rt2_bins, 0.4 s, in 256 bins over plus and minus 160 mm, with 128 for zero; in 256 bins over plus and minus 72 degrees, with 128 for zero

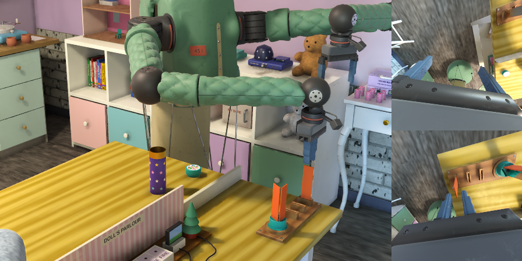R 892 11 167, 0 0 -100, 53 -85 0, 24. L 700 228 338, 0 0 -100, 0 -100 0, 110. Base. Camera 2237 -949 873, -86 37 -36, 39 92 1

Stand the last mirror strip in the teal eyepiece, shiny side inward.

0 128 128 116 128 128 128 200 128 128 128 128 128 128 0 128 128 128
